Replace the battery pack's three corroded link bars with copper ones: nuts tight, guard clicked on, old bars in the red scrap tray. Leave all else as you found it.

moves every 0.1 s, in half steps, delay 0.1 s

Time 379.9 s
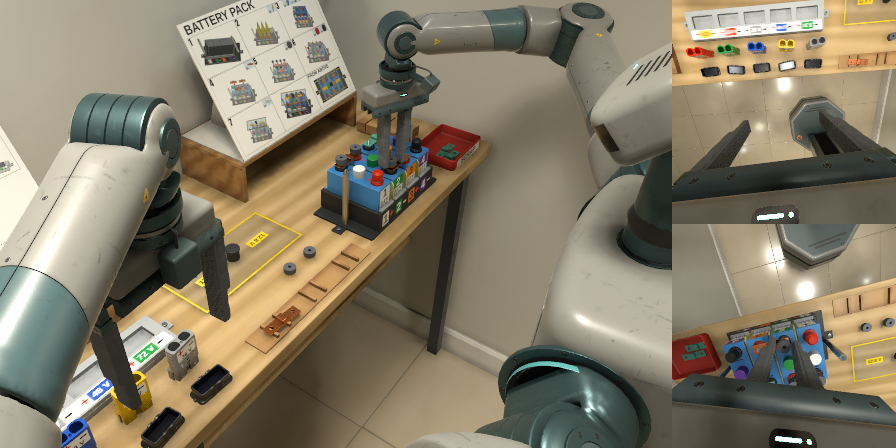C538 R528669517500600500421500439032e613604525 L457630358500600500553500585128e452584276

R501498499499356501500
R501498499499358501500e499506501
R501498499500358500500
R500498497500358500500
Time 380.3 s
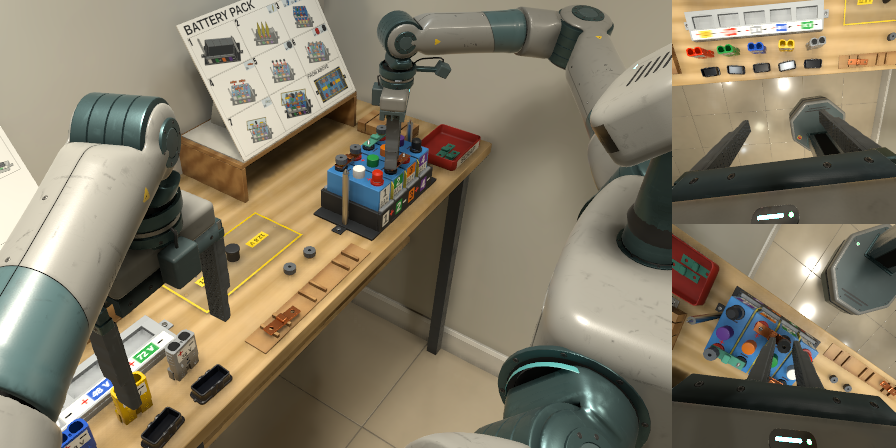C538 R528669517500600500492500400032e613606525 L457630358500600500553500585128e452584276

R500498497500358500500
R501498499499358501500e494502500
R501498499499358501500
R501498499499358501500
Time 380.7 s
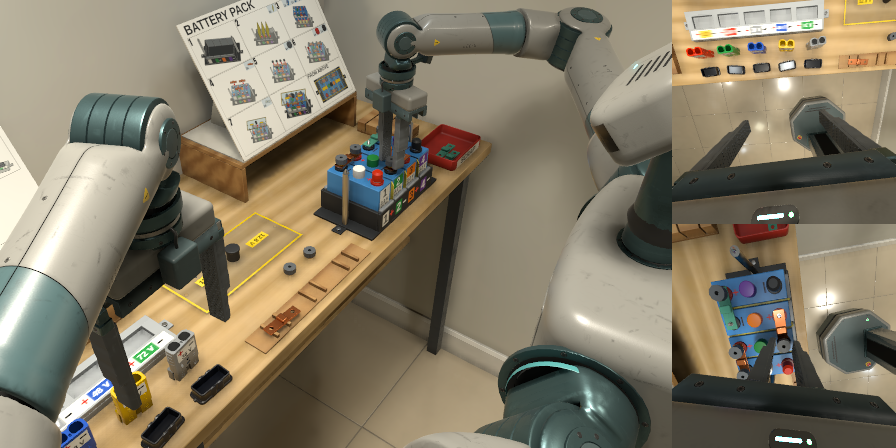C538 R528669517500600500567500426032e613607525 L457630358500600500553500585128e452584276

R501498499500356500500
R501498499500356500500e496506501
R501498499500358500500
R501498499500358500500
